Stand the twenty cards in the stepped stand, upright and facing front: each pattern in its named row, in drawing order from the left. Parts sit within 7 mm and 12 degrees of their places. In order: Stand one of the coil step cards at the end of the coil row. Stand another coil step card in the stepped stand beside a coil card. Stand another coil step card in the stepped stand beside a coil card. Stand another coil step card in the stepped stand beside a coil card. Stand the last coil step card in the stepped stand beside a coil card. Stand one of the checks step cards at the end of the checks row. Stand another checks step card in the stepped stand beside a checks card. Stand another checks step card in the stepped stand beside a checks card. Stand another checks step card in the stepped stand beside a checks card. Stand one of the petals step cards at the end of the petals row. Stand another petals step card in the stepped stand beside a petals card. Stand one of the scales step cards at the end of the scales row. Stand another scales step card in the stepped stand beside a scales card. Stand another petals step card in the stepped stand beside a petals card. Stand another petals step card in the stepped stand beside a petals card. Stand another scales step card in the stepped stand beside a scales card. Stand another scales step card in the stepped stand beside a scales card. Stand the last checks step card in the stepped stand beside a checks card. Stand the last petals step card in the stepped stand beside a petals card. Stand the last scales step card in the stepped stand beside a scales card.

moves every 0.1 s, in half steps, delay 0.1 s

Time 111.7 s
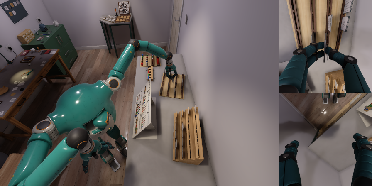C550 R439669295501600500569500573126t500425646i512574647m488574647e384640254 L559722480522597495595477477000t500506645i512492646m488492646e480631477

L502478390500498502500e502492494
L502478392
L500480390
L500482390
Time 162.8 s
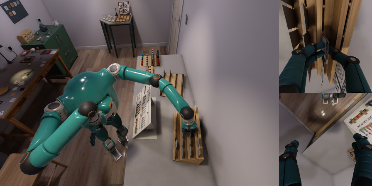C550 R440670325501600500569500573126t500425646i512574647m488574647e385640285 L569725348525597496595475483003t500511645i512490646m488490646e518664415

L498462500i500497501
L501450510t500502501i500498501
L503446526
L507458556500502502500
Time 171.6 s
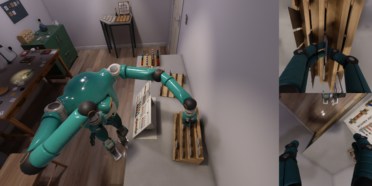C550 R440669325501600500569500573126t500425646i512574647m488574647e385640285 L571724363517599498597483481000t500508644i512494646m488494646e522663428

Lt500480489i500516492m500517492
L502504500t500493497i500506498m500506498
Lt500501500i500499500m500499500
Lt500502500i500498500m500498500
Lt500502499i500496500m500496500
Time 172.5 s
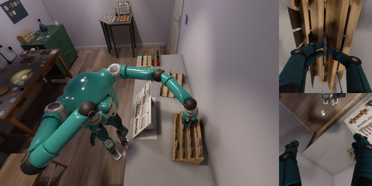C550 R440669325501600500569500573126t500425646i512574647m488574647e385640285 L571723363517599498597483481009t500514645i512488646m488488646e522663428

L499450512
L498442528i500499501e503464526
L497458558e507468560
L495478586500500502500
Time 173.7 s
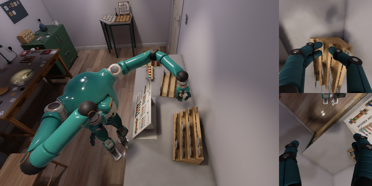C550 R440669325501600500569500573126t500425646i512574647m488574647e385640285 L568713413517599497597483480014t500516645i512485647m488485647e517651475

L494518608
L494518608
L492518608
L492518608500502502500
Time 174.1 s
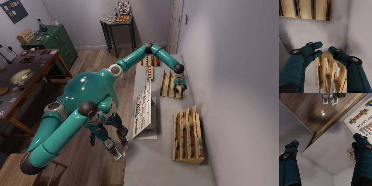C550 R440669325501600500569500573126t500425646i512574647m488574647e385640285 L567717437516599498596484479014t500516645i512485647m488485647e508647490

L494518606
L494518606
L494516608
L494514608500502500500
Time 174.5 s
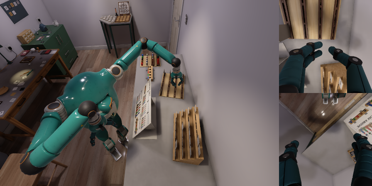C550 R440669325501600500569500573126t500425646i512574647m488574647e385640285 L565721461515599497596485478014t500516645i512485647m488485647e498641500

L494514608
L494512608
L494512608e475494517
L494512608500502500500
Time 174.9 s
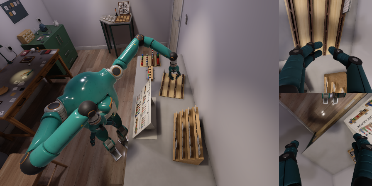C550 R440669325501600500569500573126t500425646i512574647m488574647e385640285 L564724485515599497596485477014t500516645i512485647m488485647e490636504

L494512606
L494512608
L494514608
L494520606
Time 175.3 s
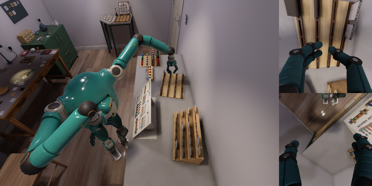C550 R440669325501600500569500573126t500425646i512574647m488574647e385640285 L563727508515599497596485477014t500516645i512485647m488485647e487636507

L495532598
L495542584500502500500
L499540556
L500534528
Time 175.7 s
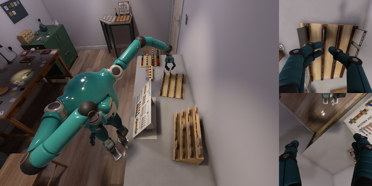C550 R440669325501600500569500573126t500425646i512574647m488574647e385640285 L562734528514599496596485476014t500516645i512485647m488485647e491640506

L500520508
hold
hold
L500500500
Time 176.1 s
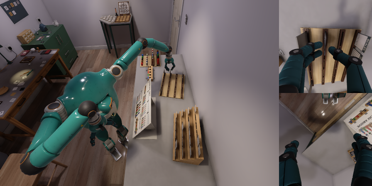C550 R440669325501600500569500573126t500425646i512574647m488574647e385640285 L562737530514599496596485476014t500516645i512485647m488485647e494643505

hold
L500510500
L500528498
L502536496500500502500t500495500i500506500m500505500
L504532498
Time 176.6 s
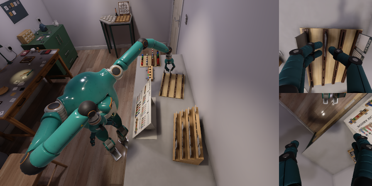C550 R440669325501600500569500573126t500425646i512574647m488574647e385640285 L562740530514599496596485476014t500516645i512485647m488485647e495644504

L506520500t500495500i500506500m500505500
L502508500t500495500i500506500m500505500
L500502500t500495500i500506500m500505500
Lt500495500m500505500
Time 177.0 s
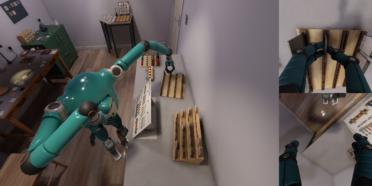C550 R440669325501600500569500573126t500425646i512574647m488574647e385640285 L562745530513599496596486476002t500510646i512491647m488490647e498647502

Lt500495497i500505497m500504498
Lt500484491i500514493m500511494
L500498500t500474483i500522487m500519489
L498484500t500472482i500524487m500521489
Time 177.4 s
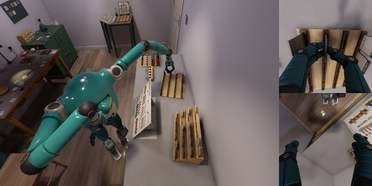C550 R440669325501600500569500573126t500425646i512574647m488574647e385640285 L562745530513599496596486476000t500508645i512493647m488493646e498647502

L498468498m500521489
L499450490
L499438476
L501440450498500498500
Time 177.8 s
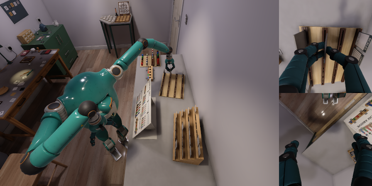C550 R440669325501600500569500573126t500425646i512574647m488574647e385640285 L562737528514599497596486476000t500507644i512494647m488493646e495644504

L502450422
L505460404500500498500e471478512
L507468398500500498500
L508472396498498496500
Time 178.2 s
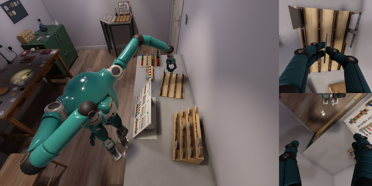C550 R440669325501600500569500573126t500425646i512574647m488574647e385640285 L563726511516599496596484476000t500507644i512494647m488493646e487637507

L505476398
L506476396498500496500
L506478396498500496500
L506478396498498496500
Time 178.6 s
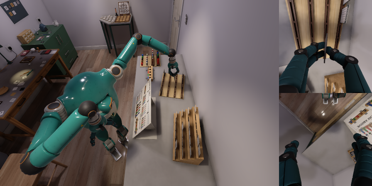C550 R440669325501600500569500573126t500425646i512574647m488574647e385640285 L564721488519598496595481476000t500507644i512494647m488493646e486634507

L506478396498498496500
L506478396498500496500
L506478396498500496500
L506478396498498496500
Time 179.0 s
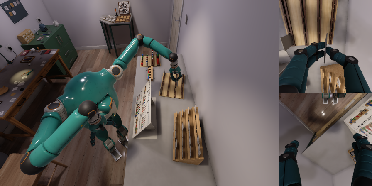C550 R440669325501600500569500573126t500425646i512574647m488574647e385640285 L566716465522597495595477477000t500507644i512494647m488493646e490635504

L507478398498498496500
L508478396498498494500
L506476396498500494500
L506474396498500494500
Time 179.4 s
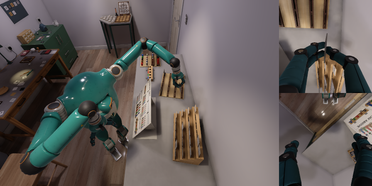C550 R440669325501600500569500573126t500425646i512574647m488574647e385640285 L567711442526596495594473479000t500507644i512494647m488493646e498640499

L506474396498498496500
L505476398498498496500e549522443
L505478398498500494500e546514434
L506478396498500494500e544516428
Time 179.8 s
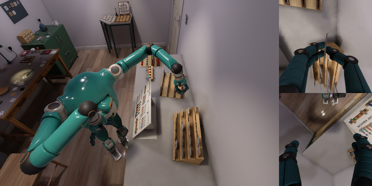C550 R440669325501600500569500573126t500425646i512574647m488574647e385640285 L569705419530595494593469480000t500507644i512494647m488493646e509646488

L506482396498498496500
L508484394498498494500
L508488394498500494500
L506492394498500494500
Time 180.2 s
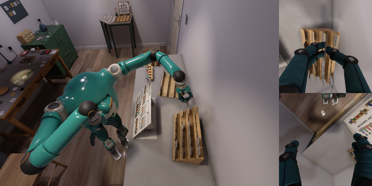C550 R440669325501600500569500573126t500425646i512574647m488574647e385640285 L570701396534594493592466481000t500507644i512494647m488493646e518650471

L506494394
L506496394498498496500
L508498394498498496500
L508502394498500496500
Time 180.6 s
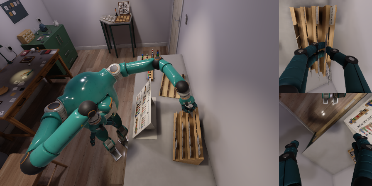C550 R440669325501600500569500573126t500425646i512574647m488574647e385640285 L571700373536593493591463482000t500507644i512494647m488493646e523653450

L506508396500500496500
L505518404498500496500
L504528418498500496500
L505534448
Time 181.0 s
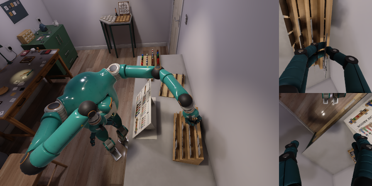C550 R440669325501600500569500573126t500425646i512574647m488574647e385640285 L572703351538592492590461482000t500507644i512494647m488493646e521656427

L503532476
L502520496
L500508500
hold
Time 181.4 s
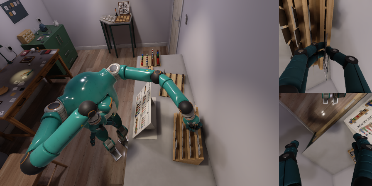C550 R440669325501600500569500573126t500425646i512574647m488574647e385640285 L573708346539592492590460483000t500507644i512494647m488493646e519659419

hold
L502506502500498502500
L504514504502498504500
L502516502
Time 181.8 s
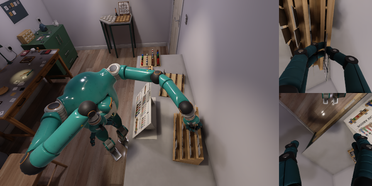C550 R440669325501600500569500573126t500425646i512574647m488574647e385640285 L573709347538592493590461483000t500507644i512494647m488493646e519659419

L500516500
L502516500500498500500
L504516500
L512510499
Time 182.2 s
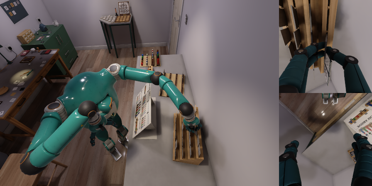C550 R440669325501600500569500573126t500425646i512574647m488574647e385640285 L573713347538592493591462484000t500507644i512494647m488493646e519661418

L518504495
L524504495
L524510495
L516510497
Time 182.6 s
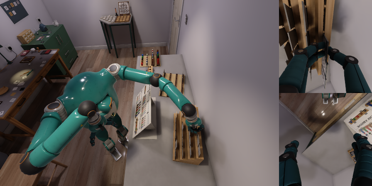C550 R440669325501600500569500573126t500425646i512574647m488574647e385640285 L577714346537593494591462484000t500508645i512494646m488494646e517662415

L508504498
hold
hold
L502504500t500478488i500518491m500515493
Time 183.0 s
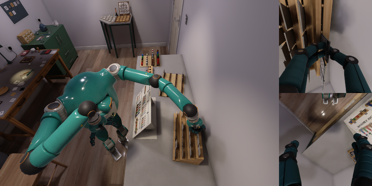C550 R440669325501600500569500573126t500425646i512574647m488574647e385640285 L578714346537593494591462484000t500508645i512494646m488494645e516662412

L500502500t500492497i500506498m500505498
Lt500501500i500499500m500499500
Lt500502499i500498500m500498500
L500500500t500502499i500496500m500496500
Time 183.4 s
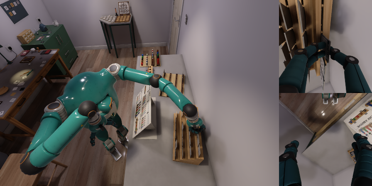C550 R440669325501600500569500573126t500425646i512574647m488574647e385640285 L578714346537593494591462484001t500511646i512493646m488493645e517662413

L500492500t500503499i500496500m500495500
L500476500t500505500i500492500m500493501
L500462502t500504500i500494500m500495501
L497446510i500496500
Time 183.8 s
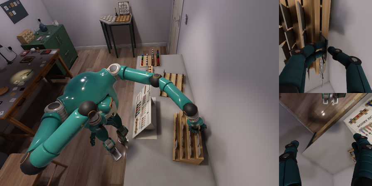C550 R440669325501600500569500573126t500425646i512574647m488574647e385640285 L578711346538592494591462484010t500515645i512487646m488487646e517661413

L495438524
L489452551500502502500
L486476579
L485494599
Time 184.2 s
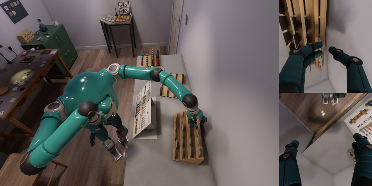C550 R440669325501600500569500573126t500425646i512574647m488574647e385640285 L577700354537593493591462483014t500516645i512485646m488486646e519655421

L482502607502500504500
L480508609
L478512609502502506500
L480514607
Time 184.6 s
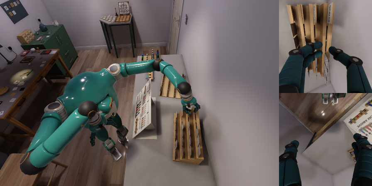C550 R440669325501600500569500573126t500425646i512574647m488574647e385640285 L573701377536593494592464483014t500516645i512485646m488486646e523654446

L482514607500502504500
L480518607502502506500
L480520607
L482522605502500506500
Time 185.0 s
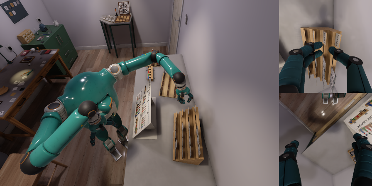C550 R440669325501600500569500573126t500425646i512574647m488574647e385640285 L568704401533594494592467481014t500516645i512485646m488486646e519652470

L482522605502502506500
L480522605502502506500
L480522607
L482524605500500506500
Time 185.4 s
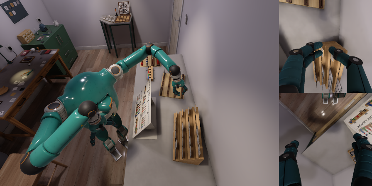C550 R440669325501600500569500573126t500425646i512574647m488574647e385640285 L564709424529595494593470480014t500516645i512485646m488486646e509647489

L482524605502502506500
L482522605502502504500
L480522607502502504500e442466539
L482520607502502506500e444470533
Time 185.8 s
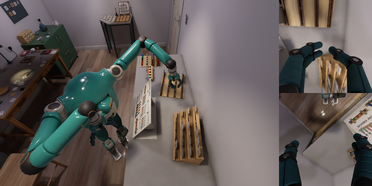C550 R440669325501600500569500573126t500425646i512574647m488574647e385640285 L560714448526596495594474479014t500516645i512485646m488486646e496638501

L482518605500502506500e448474527
L482520607e451478523
L482516607502500504500
L480516607502502506500
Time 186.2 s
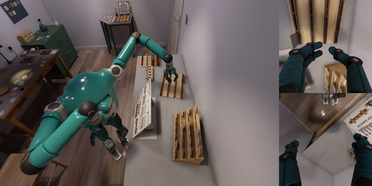C550 R440669325501600500569500573126t500425646i512574647m488574647e385640285 L556718471522597495595477478014t500516645i512485646m488486646e484632507

L480516607
L482518607502500504500
L482518607502500504500
L482518607502502504500
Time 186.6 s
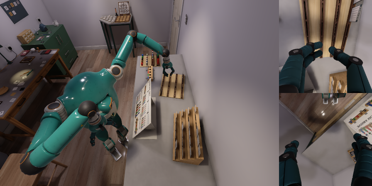C550 R440669325501600500569500573126t500425646i512574647m488574647e385640285 L552722495519598495595481477014t500516645i512485646m488486646e476630510

L480520607e485512515
L480524605502502502500e489518515
L480528603502502504500e499522512
L483538597
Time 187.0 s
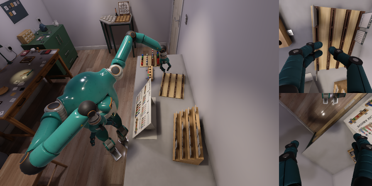C550 R440669325501600500569500573126t500425646i512574647m488574647e385640285 L548727518516599496596483476014t500516645i512485646m488486646e473632513

L487546583
L491544556
L494536528
L497520510
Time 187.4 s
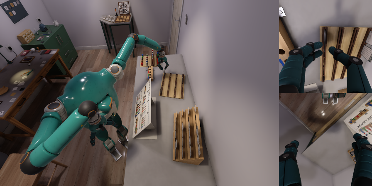C550 R440669325501600500569500573126t500425646i512574647m488574647e385640285 L545736533515599496596484475014t500516645i512485646m488486646e476638514

hold
hold
L504518498500500502500
L506536496502498504500t500497500i500504500m500503500
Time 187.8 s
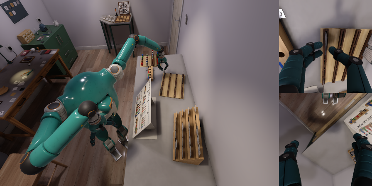C550 R440669325501600500569500573126t500425646i512574647m488574647e385640285 L545737534515599496596484475014t500516645i512485646m488486646e477639514

L508536494t500496500m500504500
L506526496t500496500i500504500m500504500
L502514498t500496500i500505500m500505500
Lt500496500m500504500
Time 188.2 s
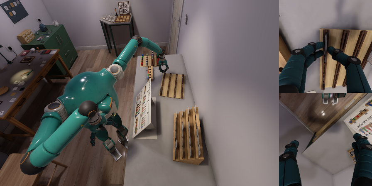C550 R440669325501600500569500573126t500425646i512574647m488574647e385640285 L547744533514599497596486476006t500512645i512489646m488489646e483641512

Lt500496500i500505500m500505500
L502500500t500496500i500505500m500505500
Lt500495498i500504498m500504498
L500498500t500484492i500511494m500512494
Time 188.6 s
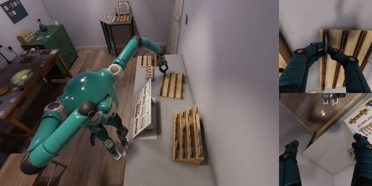C550 R440669325501600500569500573126t500425646i512574647m488574647e385640285 L547744533514599497596486476000t500510646i512493647m488493647e483642512

L498486502t500474484i500519489m500519489
L496468500t500473482i500521488m500521488
L499450490t500473483i500521489m500522488
L503438476
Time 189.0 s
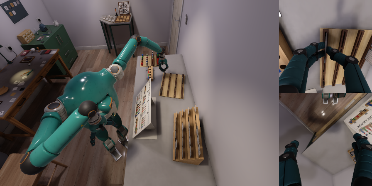C550 R440669325501600500569500573126t500425646i512574647m488574647e385640285 L546740533514599497596486476000t500507644i512494646m488494646e481640513

L509442446
L514452419498500500500
L519464403
L519472399500500498500
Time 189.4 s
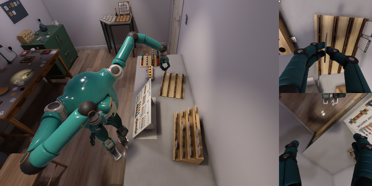C550 R440669325501600500569500573126t500425646i512574647m488574647e385640285 L549728520514599497596485476000t500507644i512494646m488494646e476634513

L520476397e504490492
L520476397498498498500e508498492
L520478395e517500491
L518480395498500498500
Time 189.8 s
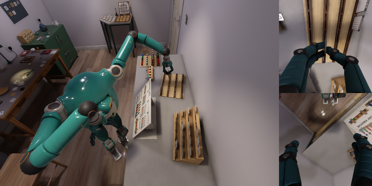C550 R440670325501600500569500573126t500425646i512574647m488574647e385640285 L553723497516599497596484477000t500507644i512494646m488494646e477631511

L520478397498500496500
L520480397498498498500
L520480397498498498500
L520480397498498496500
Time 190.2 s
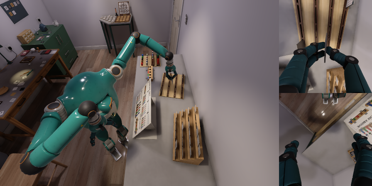C550 R440669325501600500569500573126t500425646i512574647m488574647e385640285 L557718474518598496596482478000t500507644i512494646m488494646e483632508

L520480395
L520480395498500496500
L520478397
L520478397498498496500
